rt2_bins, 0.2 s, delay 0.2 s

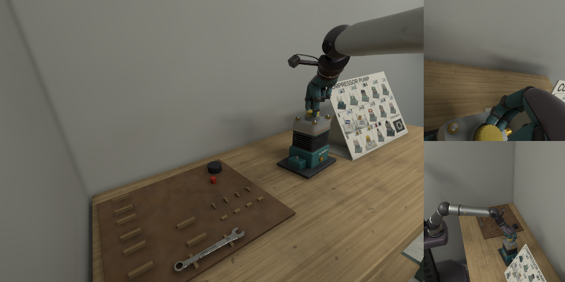R 615 -387 204, 0 0 -100, 77 -64 0, 32, tips 15 24 124, 24 71 125, 6 71 125, -10 43 56, -22 42 51. Base. Camera 178 225 417, 82 -41 -40, -48 -87 -9

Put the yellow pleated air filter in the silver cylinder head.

0 128 128 128 128 128 128 155 127 122 129 128 132 128 128 132 128 128 128 128 128 128 128 128 128 128
